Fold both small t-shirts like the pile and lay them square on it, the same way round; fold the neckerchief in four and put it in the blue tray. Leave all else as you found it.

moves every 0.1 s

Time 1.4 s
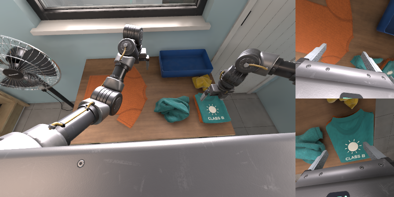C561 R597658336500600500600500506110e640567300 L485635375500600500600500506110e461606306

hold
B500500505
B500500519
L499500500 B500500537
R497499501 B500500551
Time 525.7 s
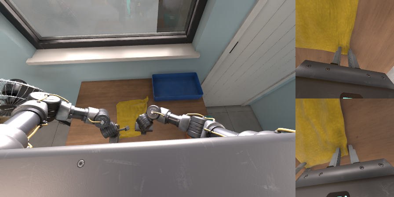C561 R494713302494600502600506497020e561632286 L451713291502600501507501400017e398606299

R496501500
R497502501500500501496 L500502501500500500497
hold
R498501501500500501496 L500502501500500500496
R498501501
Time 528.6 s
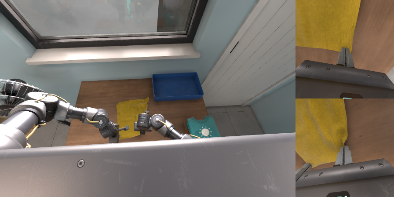C561 R492710301492600501600508497003e558640260 L451711291504600502507501400001e397605298

R500481500501500498500 L500491500501500494495
R500478500502500496500 L501491500502500494500
R499479501503500495500 L501493500502500495500
R499479501504500494500 L501495501501500495500
R499479503504499494500 L501496501501500495500
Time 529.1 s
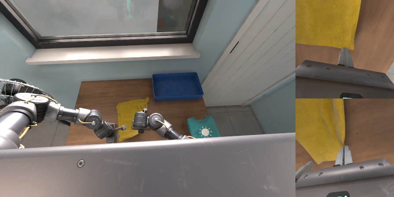C561 R492700302500600506600500498003e556640258 L452708291513599504507503400000e390603296

R499479503503499495500 L501497501501501494500
R499481504503500495500 L501498500501501495500
R499485502502500496500 L501499500500500496500
R499490502502500497500 L501499500500500497500
R500495501
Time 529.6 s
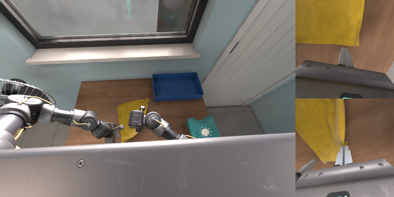C561 R491692303506599511600494498003e553640259 L452707292520598505506504400000e386602293

hold
R500500500
hold
hold
R502500500500500499500
R505500501 L500499499500500500510
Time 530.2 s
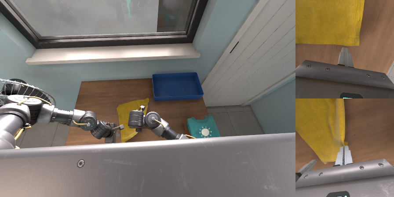C561 R492692303507599511600493498003e553639260 L452707292521598505506504400000e385601293

R509501501500500498500 L501498499500500499507
R512501501500500497500 L501497498501500499509
R514501501501500495500 L502495497501500498500
R515502502501500495500 L502494496500500498510
R513504503500500495500 L502493496500500498500
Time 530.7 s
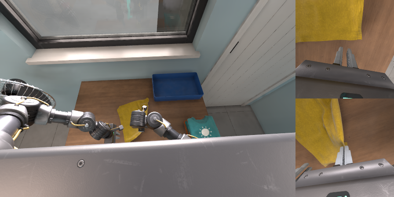C561 R497692304513598512599487498003e556640260 L453705290523597505506504400014e383601292

R511506503500500496500 L502493497501500497506
R508510502 L502493496501500497500
R505514502 L502493496501500497503
R498514501 L502494496
R492511500 L502495497500500498503
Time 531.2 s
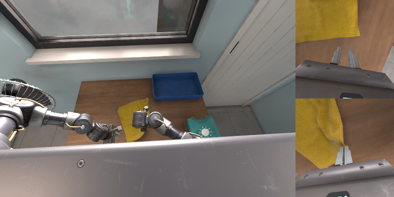C561 R501698305517598512599484498003e558639263 L454701289527596507507505400023e380600290

R487509499 L502496498
R485509499 L501496498500500498500
R485509499 L500497498
R487510499 L500498498500500499503
R489511499 L501498498
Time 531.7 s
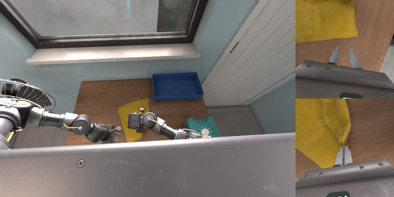C561 R494703305517598512599483498003e553638268 L454700287529595507507505400029e379599289

R490511499 L501498499
R492511500 L501498499500500499500
R494510500
R496507499
R497504499
